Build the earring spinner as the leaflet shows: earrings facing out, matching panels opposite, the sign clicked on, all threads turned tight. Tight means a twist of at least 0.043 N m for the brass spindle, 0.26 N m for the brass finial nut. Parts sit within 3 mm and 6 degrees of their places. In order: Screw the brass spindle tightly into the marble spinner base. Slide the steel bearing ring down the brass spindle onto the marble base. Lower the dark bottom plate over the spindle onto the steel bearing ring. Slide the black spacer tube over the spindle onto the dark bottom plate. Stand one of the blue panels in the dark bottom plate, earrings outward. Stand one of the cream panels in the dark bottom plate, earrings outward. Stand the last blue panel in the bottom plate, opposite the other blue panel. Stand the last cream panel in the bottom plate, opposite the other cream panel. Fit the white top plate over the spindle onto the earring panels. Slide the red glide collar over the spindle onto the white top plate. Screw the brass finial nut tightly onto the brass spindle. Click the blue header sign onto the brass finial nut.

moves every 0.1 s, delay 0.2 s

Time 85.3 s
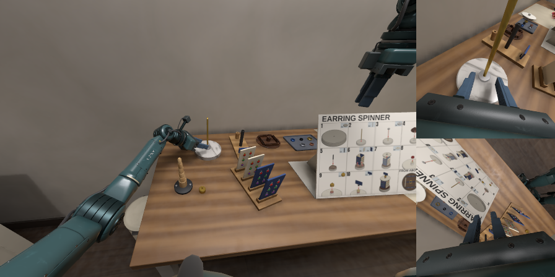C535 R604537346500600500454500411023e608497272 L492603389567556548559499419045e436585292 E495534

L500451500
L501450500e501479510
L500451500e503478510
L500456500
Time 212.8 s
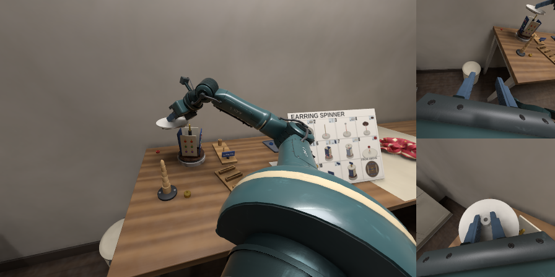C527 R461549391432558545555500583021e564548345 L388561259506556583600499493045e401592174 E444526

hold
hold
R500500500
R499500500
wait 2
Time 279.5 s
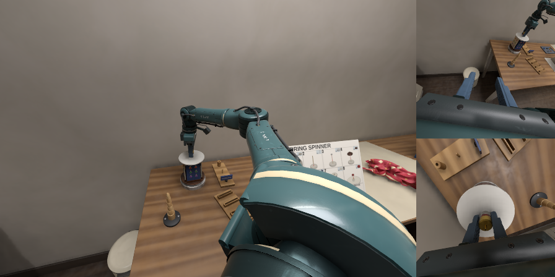C527 R477601403499600500488499401025e533540354 L388562259506556583600499493045e401592174 E444526

R500501500500502500500
hold
hold
R500501500500499500511
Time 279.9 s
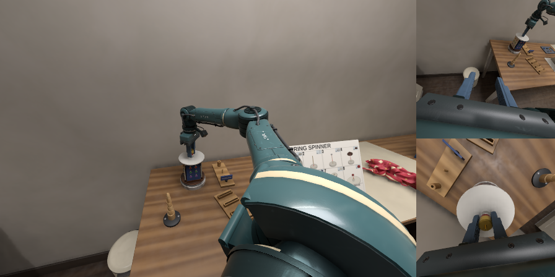C527 R477601403499600500460499408025e533540354 L388562259506556583600499493045e401592174 E444526

hold
hold
hold
R500499500500496500500
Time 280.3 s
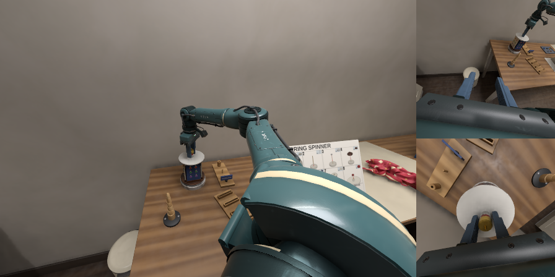C527 R478602403499600499460499408035e533540354 L388562259506556583600499493045e401592174 E444526

R500499500500477500500
R500500500500457500500
R500500500500447500500
R500500500500445499500
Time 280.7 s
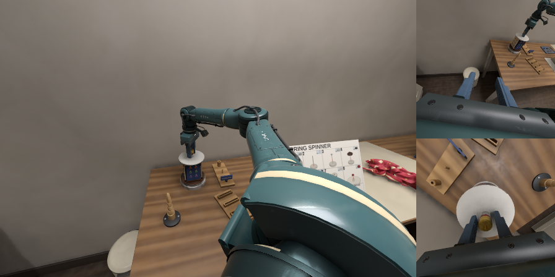C527 R477601403499600500483499401036e534540354 L388562259506556583600499493045e401592174 E444526

R500500500500445499500e498498500
R500500500500446500500
R500500500500446500500
R500500500500445500500
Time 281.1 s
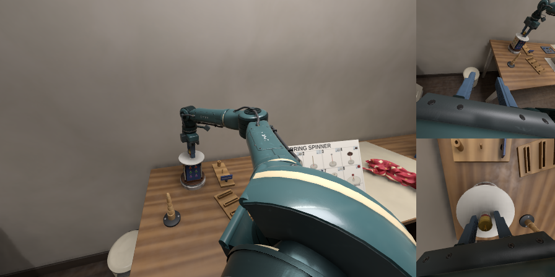C527 R478601403499600500561500421036e533540354 L388561259506556583600499493045e401592174 E444526

R500500500500445500500
R500500500500445500500
R500500500500445500500
R500500501500446500500e499498500
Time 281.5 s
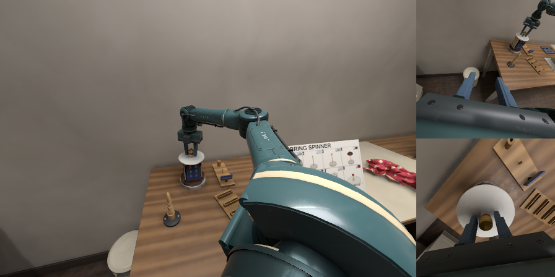C527 R478601403499600500598501481036e534541354 L388561259506556583600499493045e401592174 E444526

R500500500500446500500
R500500500500445500500
R500500500500445499500
R500500500500445500500
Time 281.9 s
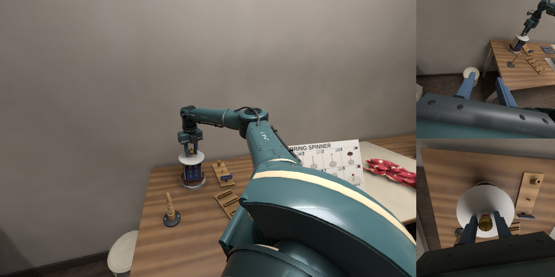C527 R477601403499600500581501559036e534541354 L388561259506556583600499493045e401592174 E444526

R500500500500445500500
R500500500500446500500
R500500500500446500500e500499500
R500500500500445500500
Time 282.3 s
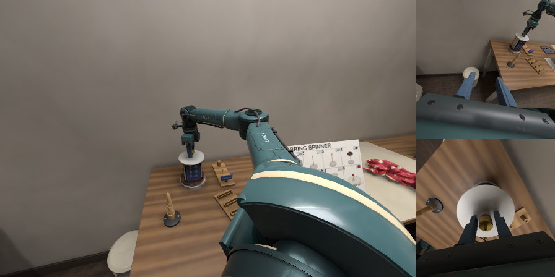C527 R478601403499600500501500600036e534542354 L388561259506556583600499493045e401592174 E444526

R500500500500445500500
R500501500500445499500
R500500500500445499500
R500500500500446500500
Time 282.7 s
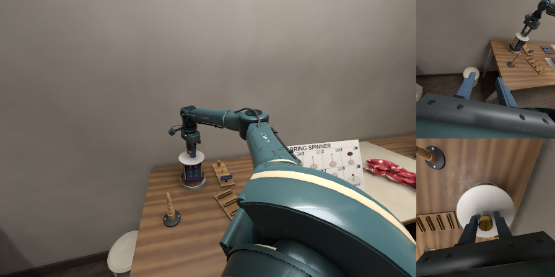C527 R478601403499600500434499575036e534542354 L388562259506556583600499493045e401592174 E444526

R500500500499446500500e500498499
R500500500500445500500
R499499500500445500500
R500500500500449500500
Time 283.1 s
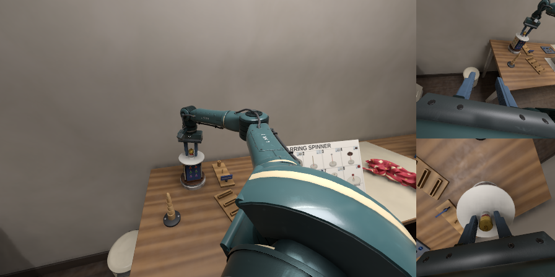C527 R478602403499600499400499503036e534542354 L388562259506556583600499493045e401592174 E444526

R500501500500468499500
hold
hold
hold
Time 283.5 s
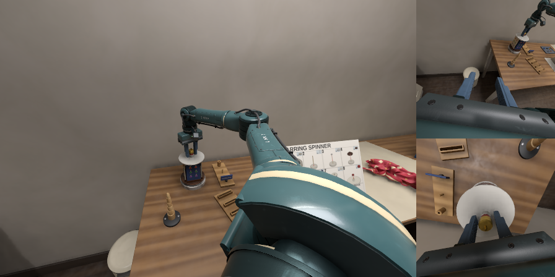C527 R478601403499600500421499439036e534543354 L388562259506556583600499493045e401592174 E444526

R500500500500500501493
hold
R500500500500500500493
hold
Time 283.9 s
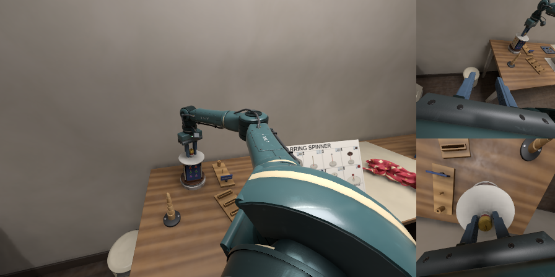C527 R478601403499600500422499438029e534543354 L388562259506556583600499493045e401592174 E444526

R500500500500500500493
hold
hold
hold
